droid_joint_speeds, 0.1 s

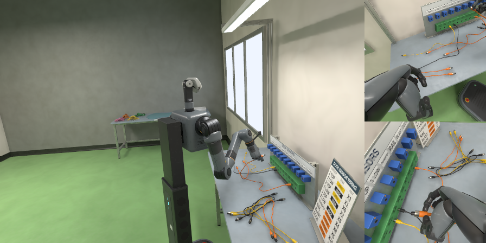R joints 4 9 -28 120 -11 -108 162, 509 -169 191, 70 26 -67, -36 -68 -64, 0, tips 15 33 107, 25 56 109, 6 45 63, -14 43 56. L joints -18 62 17 117 83 -84 -2, 392 410 202, -40 -17 -90, -88 37 32, 12, tips 17 -26 107, 26 -66 109, 6 -44 75, -13 -41 67. Torso joints 811. Base. Camera -613 -1361 849, 39 89 -22, 90 -42 -9

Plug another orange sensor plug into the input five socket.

[0.31, -0.11, 0.22, -1.04, 0.28, 0.03, 0.15, 1.00, 0.000, 0.000, 0.000, 0.000, 0.000, 0.000, 0.000, 0.000, 0.000, 0.000, 0.000, 0.000, 0.00, 0.00, -0.01, -0.01, -0.01, 0.01, 0.00, 0.87, 0.000, 0.000, 0.000, 0.000, 0.000, 0.000, 0.000, 0.000, 0.000, 0.000, 0.000, 0.000, 0.003, 0.000, 0.000, 0.00]
